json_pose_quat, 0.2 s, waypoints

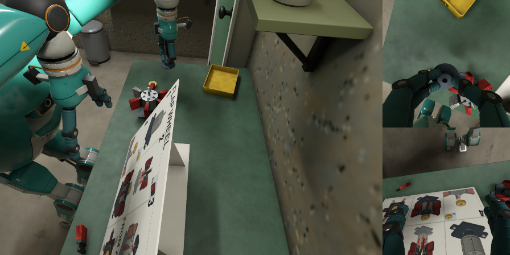R 410 -157 219, 0 0 -100, 0 100 0, 126, tips 0 -75 146, 12 74 147, -12 74 147. L 504 223 152, 1 0 -100, 48 -88 1, 16, tips 0 17 145, 12 -17 146, -12 -17 146. Base. Camera 644 -435 591, -4 64 -77, 99 13 6
{"right": {"position": [0.410, -0.157, 0.219], "rotation": [0.000, 0.000, -1.000, -0.001], "gripper": 0.126, "thumb": [0.000, -0.075, 0.146], "index": [0.012, 0.074, 0.147], "middle": [-0.012, 0.074, 0.147]}, "left": {"position": [0.504, 0.223, 0.152], "rotation": [0.002, 0.969, 0.249, 0.003], "gripper": 0.016, "thumb": [0.000, 0.017, 0.145], "index": [0.012, -0.017, 0.146], "middle": [-0.012, -0.017, 0.146]}, "base": [0.000, 0.000, 0.000]}

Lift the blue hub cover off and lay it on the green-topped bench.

{"left": {"position": [0.509, 0.236, 0.122], "rotation": [0.003, 0.979, 0.205, 0.003], "gripper": 0.002, "thumb": [0.000, 0.003, 0.140], "index": [0.012, -0.007, 0.143], "middle": [-0.012, -0.006, 0.142]}}
